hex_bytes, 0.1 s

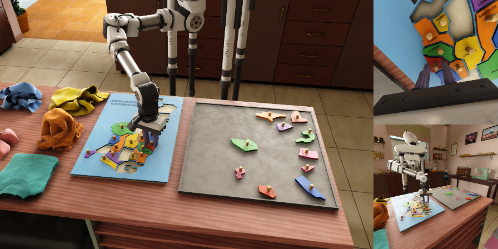R -129 821 881, 0 100 0, -91 0 42, 28. Base. Camera 1631, 0 64 77, 100 -1 0

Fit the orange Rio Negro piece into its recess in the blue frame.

7BD7BD7887FE80C7F2BF7800800800
